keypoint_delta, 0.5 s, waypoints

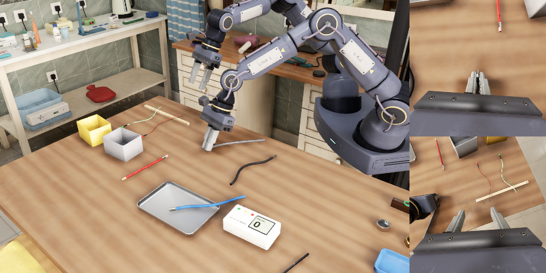R -44 519 1234, -38 89 -24, -54 0 84, 60. L -14 653 1029, -36 90 -26, -59 0 81, 7. Camera 668, -2 51 86, 100 3 0

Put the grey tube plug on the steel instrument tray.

R500500500500500500500500500 L490360453499498494491498505
